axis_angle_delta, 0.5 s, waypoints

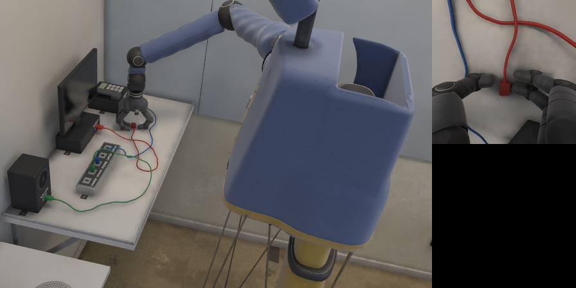R 713 -565 2, 2 -4 -100, 92 40 1, 31, tips 0 -28 158, 15 26 159, -15 26 160. Base. Camera 25 1228 1289, 14 -81 -57, -96 -25 13

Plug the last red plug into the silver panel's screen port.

position: 0.0 -0.3 -0.1; rotation: -0.90 0.33 0.29 0.1; gripper: 1.7; thumb: 0.0 0.7 0.0; index: 0.0 -0.7 0.1; middle: 0.0 -0.9 0.0
base: 0.0 0.0 0.0
